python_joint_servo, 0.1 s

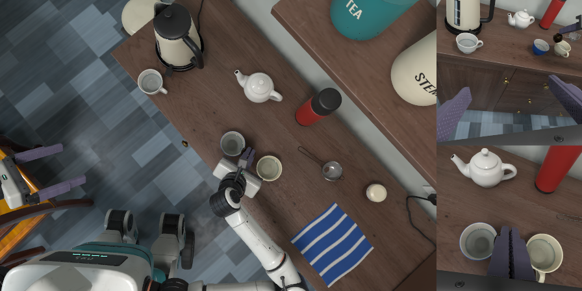R joints 110 84 -93 126 -114 89 68, 466 -430 979, 55 -28 -79, -46 -89 0, 3. L joints 98 63 -62 131 -76 63 46, 393 76 1096, 40 -68 -62, -60 -71 38, 128. Torso joints 273. Camera 387 -333 1962, 10 0 -100, 7 -100 0
right.servo_j([1.927, 1.459, -1.629, 2.207, -1.984, 1.546, 1.194])
right.gripper.move(0.003)
left.servo_j([1.717, 1.095, -1.078, 2.293, -1.326, 1.103, 0.802])
left.gripper.move(0.128)
torso.move(0.273)

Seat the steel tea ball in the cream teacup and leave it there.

right.servo_j([1.914, 1.605, -1.608, 2.246, -2.005, 1.561, 1.161])
right.gripper.move(0.000)
